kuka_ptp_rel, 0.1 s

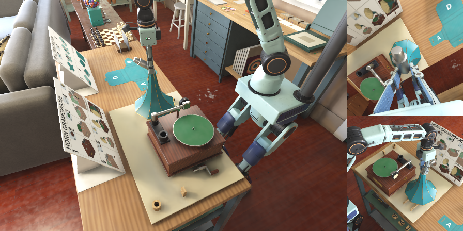R joints 38 27 16 81 -8 74 -4, 504 -239 290, -2 1 -100, -30 -95 0, 29. Torso joints 340. Base. Camera 767 506 794, -32 -62 -72, -90 44 1

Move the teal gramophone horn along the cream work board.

PTP_REL {A1 -2.18, A2 3.55, A3 -1.07, A4 -5.50, A5 -0.07, A6 1.98, A7 5.11}
GRIP(0.0)
